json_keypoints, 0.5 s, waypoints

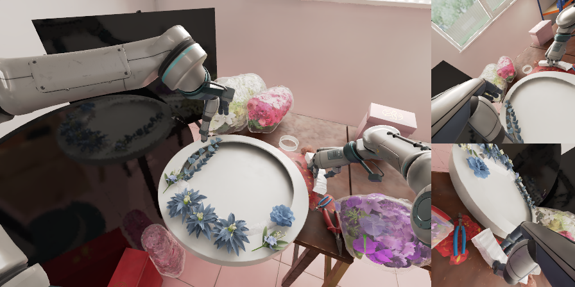R 687 -161 45, 23 -6 -97, -10 99 -9, 21, tips 15 27 122, 21 63 123, 4 63 123, -13 58 120, -28 59 108. L 520 169 309, 0 0 -100, -99 11 0, 93, tips 15 10 122, 21 -103 119, 4 -105 123, -13 -106 119, -28 -102 98. Camera 129 28 630, 69 25 -68, 34 -94 0
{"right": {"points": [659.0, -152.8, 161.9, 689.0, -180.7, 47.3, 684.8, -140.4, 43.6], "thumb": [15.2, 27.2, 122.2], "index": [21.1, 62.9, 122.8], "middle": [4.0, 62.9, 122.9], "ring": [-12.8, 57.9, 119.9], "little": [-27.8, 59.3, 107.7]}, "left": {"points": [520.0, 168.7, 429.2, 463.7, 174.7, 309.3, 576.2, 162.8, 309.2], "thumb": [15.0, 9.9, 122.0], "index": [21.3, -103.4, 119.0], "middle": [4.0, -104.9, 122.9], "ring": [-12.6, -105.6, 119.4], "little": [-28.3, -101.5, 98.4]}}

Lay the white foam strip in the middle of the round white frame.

{"right": {"points": [623.5, -78.5, 212.0, 652.7, -99.4, 96.8, 649.9, -73.2, 94.3], "thumb": [15.3, 30.6, 121.8], "index": [20.9, 60.5, 122.4], "middle": [4.1, 62.1, 122.3], "ring": [-12.7, 56.6, 119.8], "little": [-27.8, 58.0, 107.7]}, "left": {"points": [519.4, 169.0, 429.5, 463.2, 174.9, 309.5, 575.6, 163.1, 309.5]}}
